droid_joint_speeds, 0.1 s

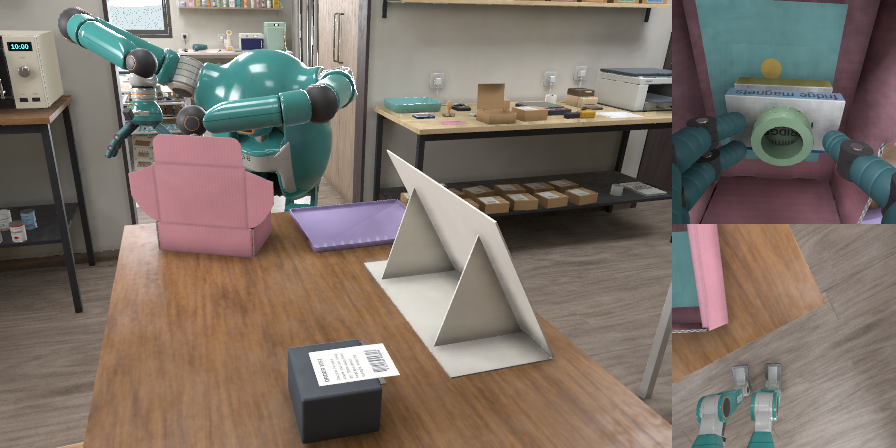R joints 151 81 -115 125 -76 69 -22, 450 -205 174, 14 0 -99, -1 -100 0, 126, tips 0 -95 130, 12 97 133, -12 97 132. L joints 116 30 -81 78 -91 93 -109, 534 1 64, 1 17 -98, -100 2 0, 54, tips 0 36 146, 12 -35 146, -12 -35 147. Torso joints 371. Base. Camera 1697 445 545, -92 -12 -38, -13 99 2

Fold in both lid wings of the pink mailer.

[0.00, 0.00, 0.00, 0.00, 0.00, 0.00, 0.00, 0.00, 0.000, 0.000, 0.000, 0.000, 0.000, 0.000, 0.000, 0.000, 0.000, 0.00, 0.00, 0.00, 0.00, 0.00, 0.00, 0.00, 0.57, 0.000, 0.000, 0.000, 0.000, 0.000, 0.000, 0.000, 0.000, 0.000, 0.000, 0.000, 0.000, 0.00]
